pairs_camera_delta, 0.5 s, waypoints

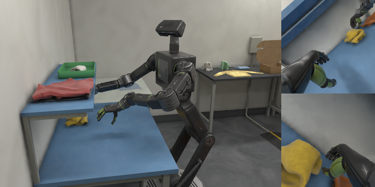R -507 129 1839, -32 92 23, -92 -24 -31, 33, tips 15 22 124, 21 70 125, 4 71 125, -13 71 122, -28 74 109. L -210 165 1508, -34 89 32, 94 34 6, 67, tips 15 -6 124, 21 -88 125, 4 -88 125, -12 -89 122, -27 -89 109. Base. Camera 1574, -1 -95 -31

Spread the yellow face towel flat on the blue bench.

R: position x=-7 y=+9 z=-3 rotation rx=+0.9 ry=+1.7 rz=-5.2 grip=-2 thumb thumb_x=+0 thumb_y=+2 thumb_z=+0 index index_x=+0 index_y=+0 index_z=+0 middle middle_x=+0 middle_y=+0 middle_z=+0 ring ring_x=+0 ring_y=+0 ring_z=+0 little little_x=+0 little_y=-1 little_z=+0 | L: position x=+0 y=+0 z=+0 grip=+1 thumb thumb_x=+0 thumb_y=+0 thumb_z=+0 index index_x=+0 index_y=+0 index_z=+0 middle middle_x=+0 middle_y=+0 middle_z=+0 ring ring_x=+0 ring_y=+0 ring_z=+0 little little_x=-1 little_y=-2 little_z=-1 | base forward=+0 left=+0 turn_left=+0.0
